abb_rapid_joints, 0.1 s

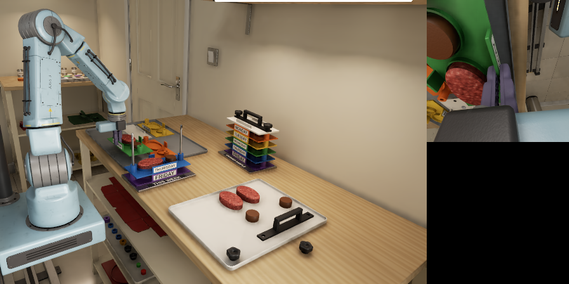R joints -82 14 -58 133 5 48 87, 340 168 74, -1 -1 -100, -100 -3 1, 3. Torso joints 468. Base. Camera -85 -985 546, 57 74 -36, 80 -60 6
MoveAbsJ [-82.0,13.8,-57.7,133.3,4.8,47.8,87.4], vmax, fine, tool0;
g_MoveTo 3.2;
Set_torso [468.1];
Set_base [0.0,0.0,0.0];

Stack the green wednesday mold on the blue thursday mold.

MoveAbsJ [-83.5,6.2,-60.4,131.2,-7.1,53.7,83.8], vmax, fine, tool0;
g_MoveTo 0.0;
